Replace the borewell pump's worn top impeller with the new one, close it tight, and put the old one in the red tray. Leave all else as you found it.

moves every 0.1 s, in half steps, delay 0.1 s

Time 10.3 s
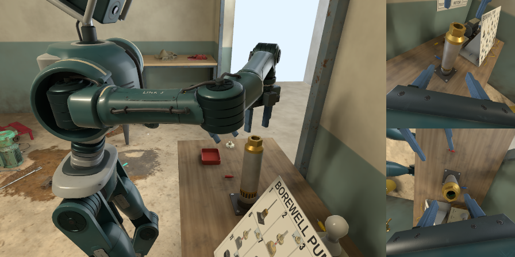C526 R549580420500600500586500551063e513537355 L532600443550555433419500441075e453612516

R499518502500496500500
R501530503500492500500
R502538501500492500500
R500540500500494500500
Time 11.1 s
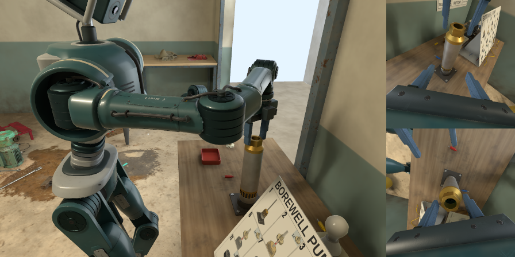C526 R549591420500600500583500555059e513543355 L532600443550555433419500441075e453612516

hold
hold
R500500500500500500460
R500500500500500500460
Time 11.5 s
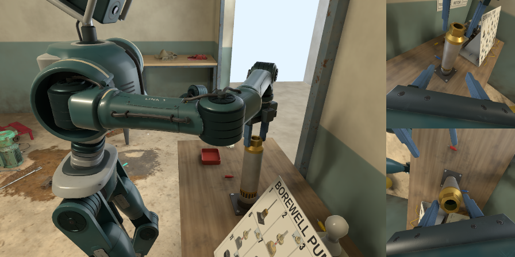C526 R549592420500600500583500555059e513543355 L532600443550555433419500441075e453612516

R500500500500500500460
R500500500500500500460
R502500501500500500460
hold
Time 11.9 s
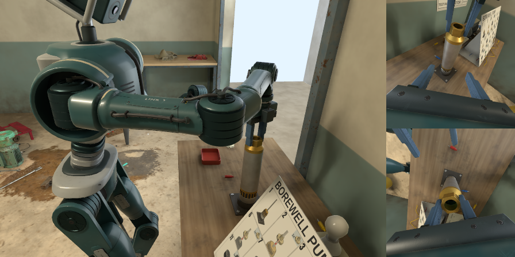C526 R549592420500600500583500555040e513543355 L532600443550555433419500441075e453612516

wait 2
R502500501500484500500
R502500501500464500500
R502500501500430500500
R502500501500402500500
R502500501500388500500
